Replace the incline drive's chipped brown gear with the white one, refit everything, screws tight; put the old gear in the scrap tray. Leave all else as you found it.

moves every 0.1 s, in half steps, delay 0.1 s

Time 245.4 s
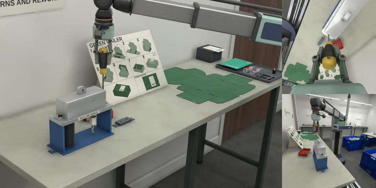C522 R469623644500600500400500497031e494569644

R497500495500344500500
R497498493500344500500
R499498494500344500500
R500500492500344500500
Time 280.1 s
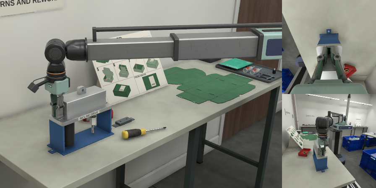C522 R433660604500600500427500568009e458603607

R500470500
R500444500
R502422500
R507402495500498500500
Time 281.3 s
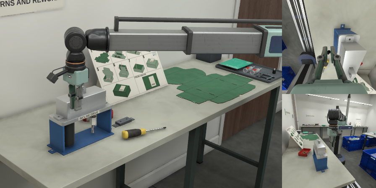C522 R453649591500600501425499566009e475591597

R544652472
R523646486
R509632494498498500500
R502602498
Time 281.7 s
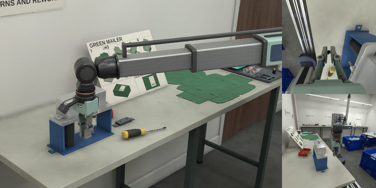C522 R460673587500600501424499565009e484611592

R500574500500498500500
R500542500
hold
R500506500
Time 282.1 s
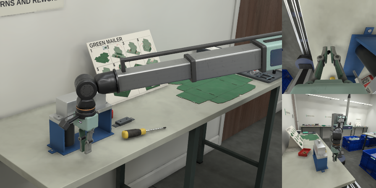C522 R460685587500600500423500564009e484624592

hold
hold
hold
R500516500
R500530500
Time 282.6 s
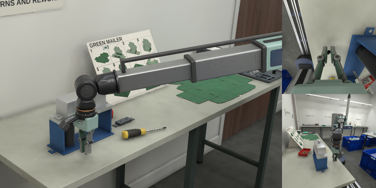C522 R460685587500600501423500564009e484625592

R500540500
R500536500
R502526500
R500516500
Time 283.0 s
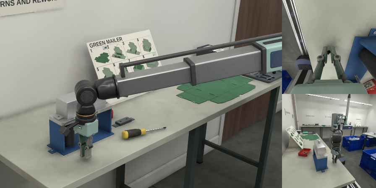C522 R460690587500600501423500564009e484629592

R500510500
R500506500500500500515
hold
hold
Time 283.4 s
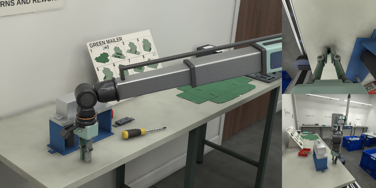C522 R460693587500600501423500564009e484631592

hold
hold
hold
hold
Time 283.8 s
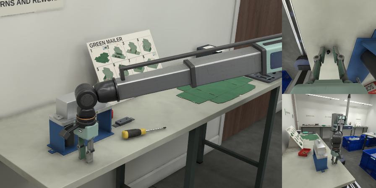C522 R460693587500600501423500564024e484631592

hold
hold
hold
R498500500500512500500
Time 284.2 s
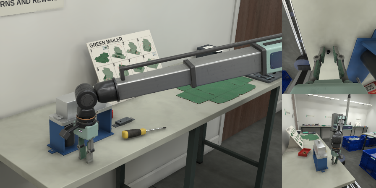C522 R460693587500600501423500564024e484631592

R498498500500526500500
R498500500500536500500
R498500500500538500500
R498502500500530500500
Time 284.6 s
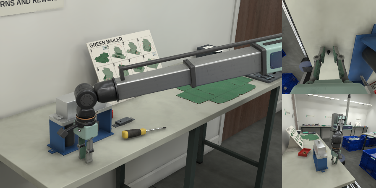C522 R460693587500600501433500574024e484631592

hold
hold
hold
hold
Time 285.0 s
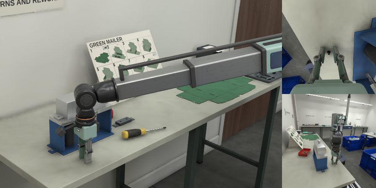C522 R460693587500600501441500581024e483631592

R500500500500500500476
hold
hold
hold
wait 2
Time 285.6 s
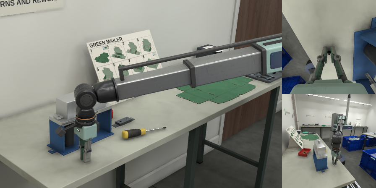C522 R460693587500600501441500581010e483631592

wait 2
R500488500
R500476500497500504500
R500470500489500514500
R502474500480500527500
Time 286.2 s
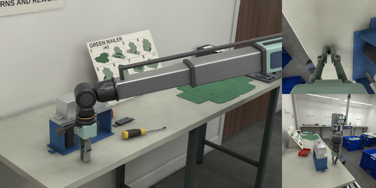C522 R460692587500600500441500581009e484630592

R504480501467500544500
R505482503455500558500
R509484506449502569500
R511484508446502573500
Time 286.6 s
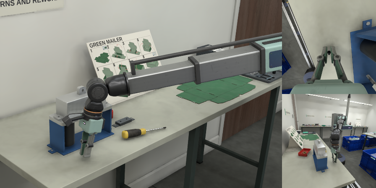C522 R460688587480597485441500580009e495628600

R513488509448502573500
R511488508449502569500
R510492510455504562500
R508496512463504554500
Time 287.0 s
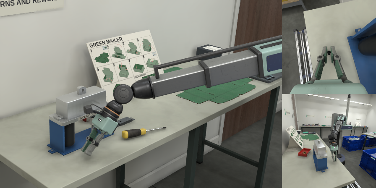C522 R462686587446574460441500580009e516637614

R506500509468504547500
R503502507471504543500
R503506505471502541500
R501510504477502534500
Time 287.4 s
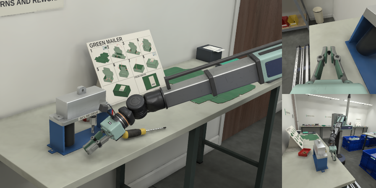C522 R463685588428547449442500581009e527650621

R499514504485502523500
R499514504
R500512502
hold
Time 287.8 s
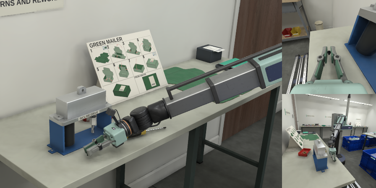C522 R463687589422530445443500582009e530660623

hold
hold
R500504500
R500510500
R500514500
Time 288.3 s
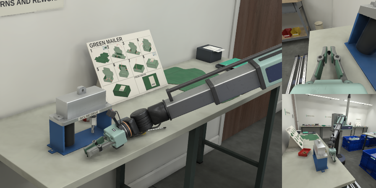C522 R463688589422530445443500582009e530662623

R500514500
R500510500
R500506500
R500504500
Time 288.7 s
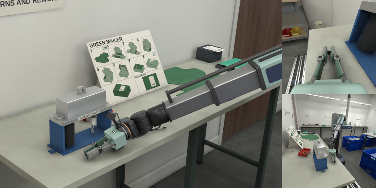C522 R463690589422529445443500582009e530663623

R500502500500500500514
hold
hold
hold
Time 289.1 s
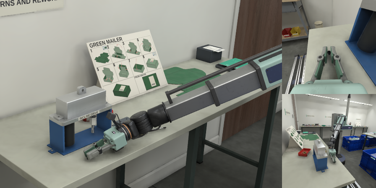C522 R463691589422529445443500582009e530664623

hold
hold
hold
hold
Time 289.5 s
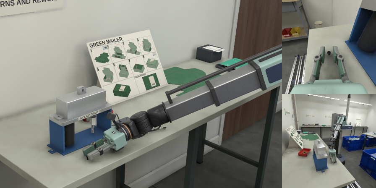C522 R463691589422529445443500582024e530664623

hold
hold
hold
R500486500
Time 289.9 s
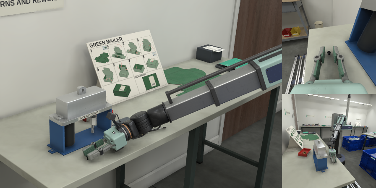C522 R463691589422529445443500582024e530664623

R500470500500500498500
R500460498506498491500
R498460498511496484500
R498468498520494473500
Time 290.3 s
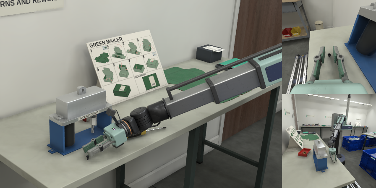C522 R463687589423532445442500582024e530660623

R498478498525492466500
R498484498528492461500
R496488497536492454500
R495492497544490446500
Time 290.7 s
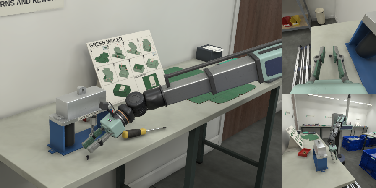C522 R463683588433552447438500579024e526647621

R493494496551488439500
R489496496558488434500
R488498498563488433500
R490502498565488432500
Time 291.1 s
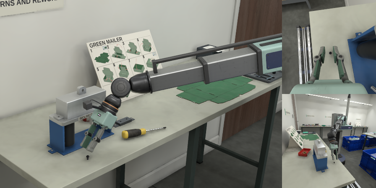C522 R462682587459583462433500574024e512631614

R492504498564488436500
R494508501556488444500
R498512502543490458500
R500518502526494475500
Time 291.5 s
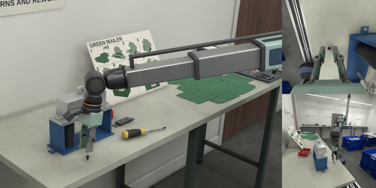C522 R460683587492599492428500570024e491623598

R502520500
hold
hold
hold
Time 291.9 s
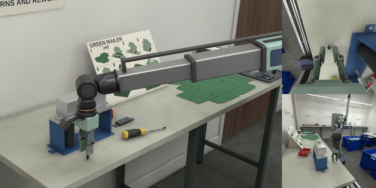C522 R461685587500600500427500568024e485624593

hold
R498512500
R498524500
R498530500
R500528500
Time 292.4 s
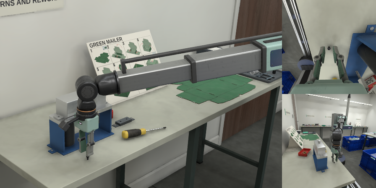C522 R460687587500600500427500568024e484626593

R500520500
R500512500
R500508500
hold
